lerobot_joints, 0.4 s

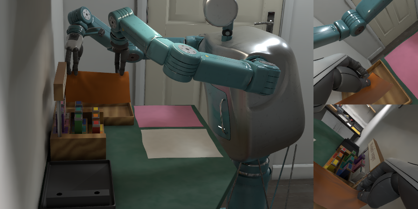R joints 101 16 -41 58 83 -83 -32, 690 -77 987, 9 20 -98, 38 90 21, 0, tips 14 38 123, 23 47 125, 4 57 123. L joints 120 13 -77 77 113 -79 -26, 526 -39 984, 0 8 -100, 7 99 8, 0, tips 17 -57 120, 21 -70 125, 4 -63 125. Torso joints 132. Base. Camera 878 1520 1416, -28 -90 -32, -96 29 4
{"right_j1.pos": 100.9, "right_j2.pos": 16.3, "right_j3.pos": -41.2, "right_j4.pos": 58.5, "right_j5.pos": 83.5, "right_j6.pos": -82.6, "right_j7.pos": -31.9, "right_grip.pos": 0, "right_thumb_x.pos": 13.9, "right_thumb_y.pos": 38.0, "right_thumb_z.pos": 123.0, "right_index_x.pos": 23.1, "right_index_y.pos": 46.7, "right_index_z.pos": 124.5, "right_middle_x.pos": 4.0, "right_middle_y.pos": 56.9, "right_middle_z.pos": 123.0, "left_j1.pos": 120.0, "left_j2.pos": 12.7, "left_j3.pos": -76.7, "left_j4.pos": 77.3, "left_j5.pos": 113.0, "left_j6.pos": -79.1, "left_j7.pos": -25.9, "left_grip.pos": 0, "left_thumb_x.pos": 16.5, "left_thumb_y.pos": -57.5, "left_thumb_z.pos": 120.3, "left_index_x.pos": 21.3, "left_index_y.pos": -70.3, "left_index_z.pos": 124.8, "left_middle_x.pos": 4.1, "left_middle_y.pos": -62.7, "left_middle_z.pos": 124.8, "t1.pos": 132.4, "forward.pos": 0.0, "left.pos": 0.0, "turn_left.pos": 0.0}

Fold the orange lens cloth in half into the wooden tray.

{"right_j1.pos": 96.5, "right_j2.pos": 15.4, "right_j3.pos": -41.0, "right_j4.pos": 57.9, "right_j5.pos": 82.0, "right_j6.pos": -76.9, "right_j7.pos": -34.0, "right_grip.pos": 0, "right_thumb_x.pos": 16.9, "right_thumb_y.pos": 54.0, "right_thumb_z.pos": 117.1, "right_index_x.pos": 18.9, "right_index_y.pos": 33.9, "right_index_z.pos": 118.4, "right_middle_x.pos": 4.1, "right_middle_y.pos": 56.2, "right_middle_z.pos": 122.9, "left_j1.pos": 118.0, "left_j2.pos": 14.1, "left_j3.pos": -80.1, "left_j4.pos": 77.5, "left_j5.pos": 111.7, "left_j6.pos": -76.8, "left_j7.pos": -28.3, "left_grip.pos": 0, "left_thumb_x.pos": 16.7, "left_thumb_y.pos": -64.7, "left_thumb_z.pos": 116.8, "left_index_x.pos": 20.8, "left_index_y.pos": -62.4, "left_index_z.pos": 122.8, "left_middle_x.pos": 3.8, "left_middle_y.pos": -58.7, "left_middle_z.pos": 122.3, "t1.pos": 131.5, "forward.pos": 0.0, "left.pos": 0.1, "turn_left.pos": 0.0}
